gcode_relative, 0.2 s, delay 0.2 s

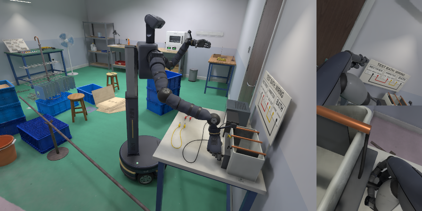R 379 -761 35, 46 9 -88, -50 -80 -34, 0, tips 13 36 105, 18 57 108, 7 45 63, -10 43 56, -21 41 51. L 522 45 553, -16 -95 -26, -93 24 -27, 96, tips 15 12 123, 21 -106 124, 4 -106 125, -13 -107 122, -28 -104 102. Base. Camera -119 -1410 699, 16 88 -44, 99 -16 4

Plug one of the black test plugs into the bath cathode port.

T1 G91 G1 X-0.7 Y0.3 Z-0.4 A0.0 B0.1 C-0.2 S0.0
